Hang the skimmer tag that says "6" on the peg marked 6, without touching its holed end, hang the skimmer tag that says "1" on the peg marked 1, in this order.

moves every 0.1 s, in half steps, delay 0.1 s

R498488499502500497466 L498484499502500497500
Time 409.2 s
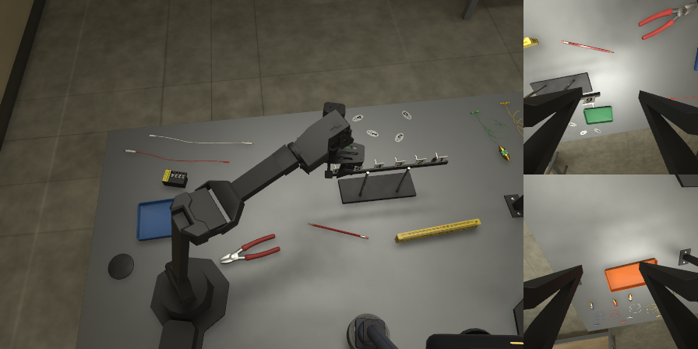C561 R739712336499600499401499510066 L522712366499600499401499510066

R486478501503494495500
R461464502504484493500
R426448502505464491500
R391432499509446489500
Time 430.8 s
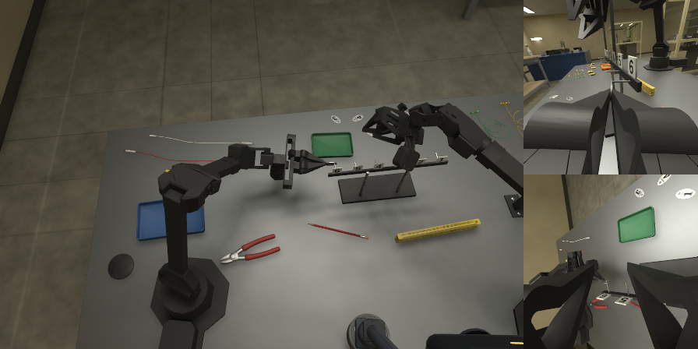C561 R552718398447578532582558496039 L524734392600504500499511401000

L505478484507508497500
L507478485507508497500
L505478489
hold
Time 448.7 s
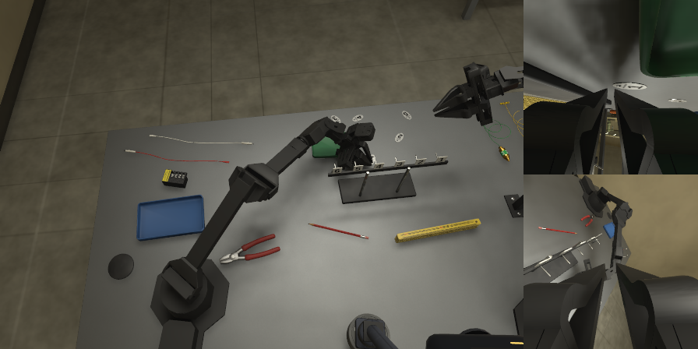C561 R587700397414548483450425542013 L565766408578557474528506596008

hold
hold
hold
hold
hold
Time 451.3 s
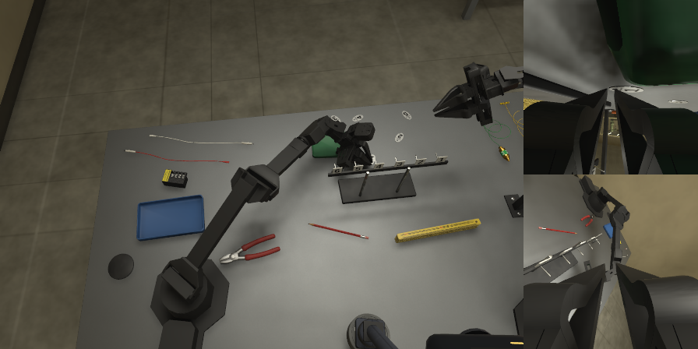C561 R587700397414548483450425542013 L565767409578557473530504595008

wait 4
L497502501500500500500
L491516499498500503500
L489520498
L489520498499500506500
hold
hold
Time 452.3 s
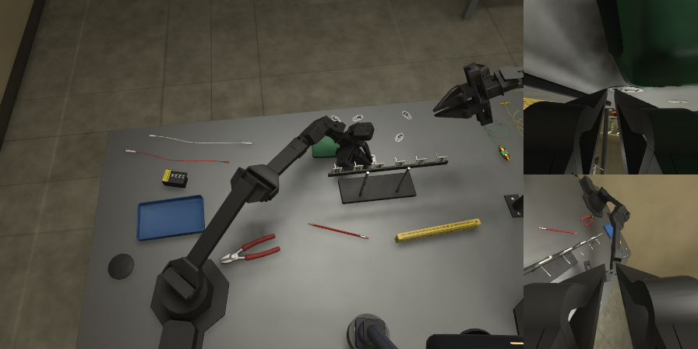C561 R587700397414548483450425542013 L565767409578556473530505595008

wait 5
L490520497500502507497
hold
hold
L490520497
hold
L490520497499502506497
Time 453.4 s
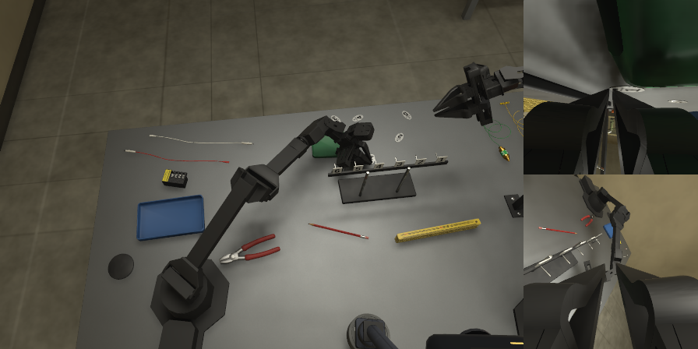C561 R587700397414548483450425542013 L565767409578556473530505595004

hold
hold
L492520498500500507505
hold
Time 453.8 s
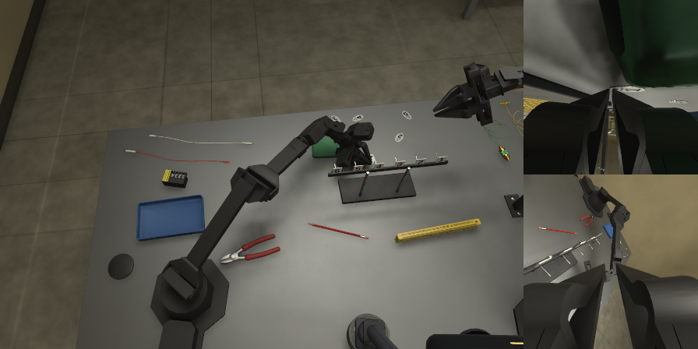C561 R587700397414548483450425542013 L565767409578556473530505595003

hold
hold
hold
L496486484502490504508
L496460472504480500500
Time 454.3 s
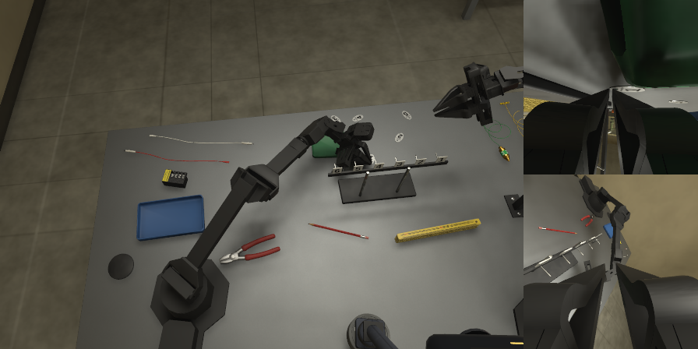C561 R587700397414548483450425542013 L565767409578556473530505595003

L486456468504472500500
L475456476506472501500
L462458489507474500500
L452458501507480500500
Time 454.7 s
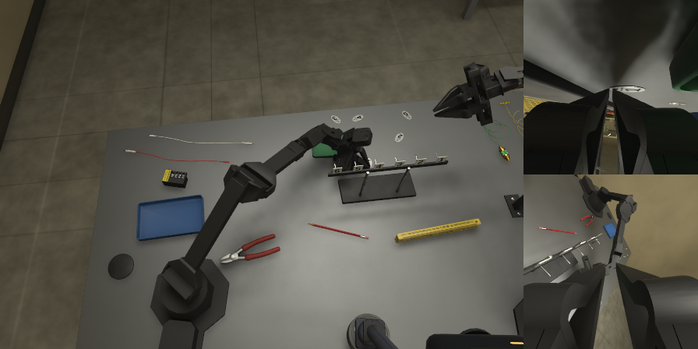C561 R587700397414548483450425542013 L563768405579558482518506598004

L450458509507484497500
L451458512507488497500
L465458511
L479458511
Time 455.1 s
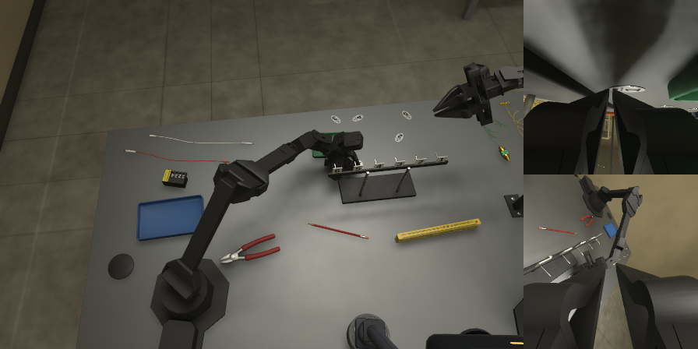C561 R587700397414548483450425542013 L556768405580560489509506599004

hold
hold
hold
hold
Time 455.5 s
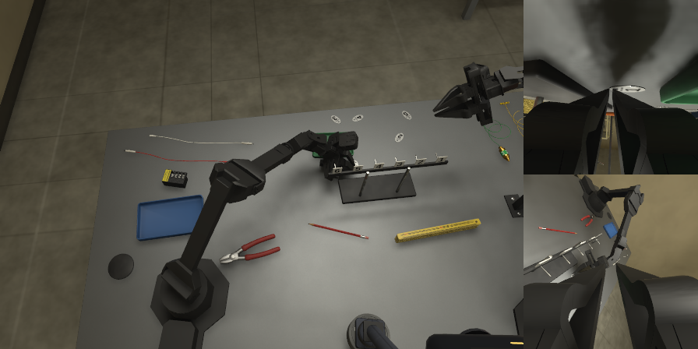C561 R587700397414548483450425542013 L553768405580560491507506600004

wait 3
L500454507508498495509
L501450505
L500446504
L501442503
L502438504507500492500
L504434505
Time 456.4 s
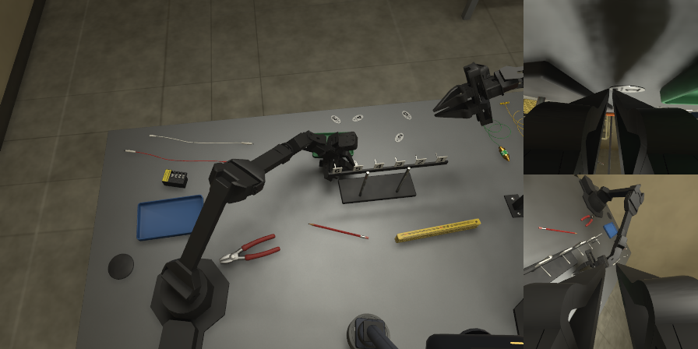C561 R587700397414548483450425542013 L552768404579560491507506600004

L506428506510500492500
L506424506
L506426506
L506432506510500492497
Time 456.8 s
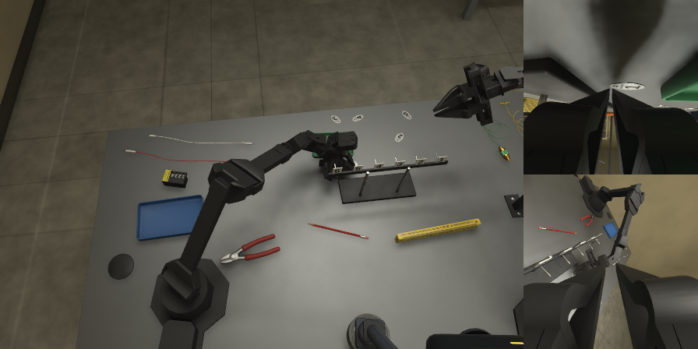C561 R587700397414548483450425542013 L552767404579560491507506600003

hold
L505440503
hold
hold
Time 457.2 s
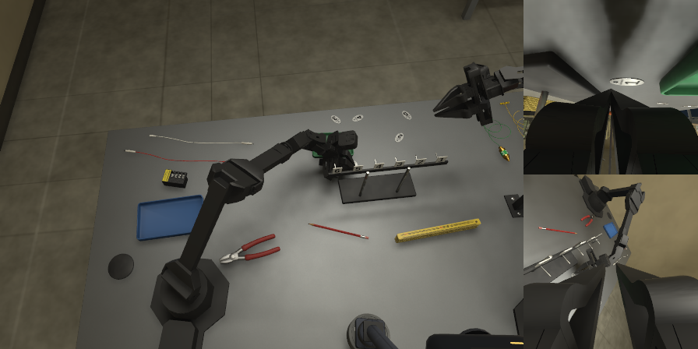C561 R587700397414548483450425542013 L552766404579560491507505600000

hold
L506470506505500496500
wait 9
L506468506
L506466506
L506464506
hold
hold
L506462506506500494500
hold
hold
hold
hold
L507480504504498498510
L508496502503498499509
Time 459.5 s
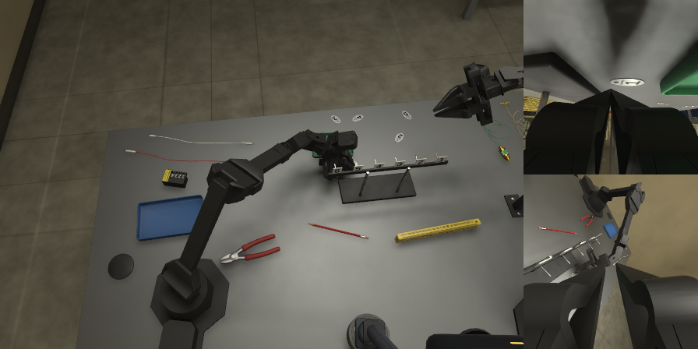C561 R587700397414548483450425542013 L552766404579560491507505600000

L508498502
L506498501503498499500
hold
hold
